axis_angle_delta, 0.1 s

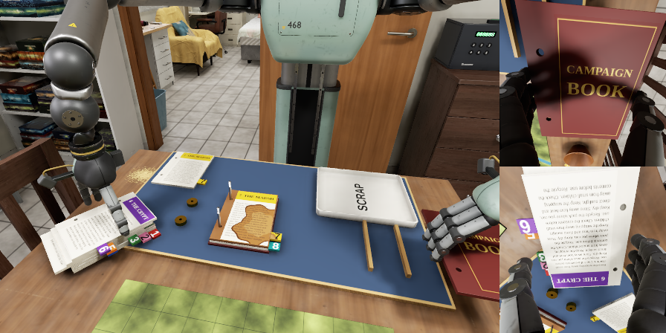R 575 -421 73, 0 -1 -100, -60 -80 1, 126, tips 0 -80 142, 23 71 146, 0 71 146, -23 71 146. L 615 292 121, 0 -4 -100, 4 100 -4, 126, tips 0 79 143, 23 -72 146, 0 -71 146, -23 -71 146. Base. Camera 1013 -24 506, -83 -15 -54, -17 99 -1

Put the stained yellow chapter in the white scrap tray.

right position: -1.2 4.3 2.1; rotation: 0.00 0.06 1.00 5.1; thumb: 0.0 -0.9 -0.7; index: 0.0 1.3 -0.5; middle: 0.0 1.3 -0.5; ring: 0.0 1.2 -0.5
left position: 0.0 0.0 0.0; gripper: 11.7; thumb: 0.0 -1.8 0.6; index: 0.0 1.0 0.3; middle: 0.0 1.2 0.3; ring: 0.0 1.0 0.3
base: 0.0 0.0 0.0
